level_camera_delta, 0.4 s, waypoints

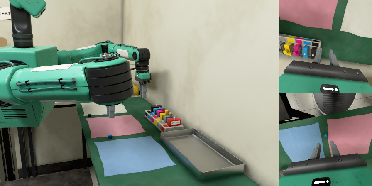R -111 317 891, 0 100 0, -34 0 94, 34. L 26 315 1190, 7 100 1, -33 1 95, 25. Base. Camera 428, 1 25 97, 100 -2 0

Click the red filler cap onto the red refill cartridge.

R500500500500500500500 L438501569500500502500 B500500500
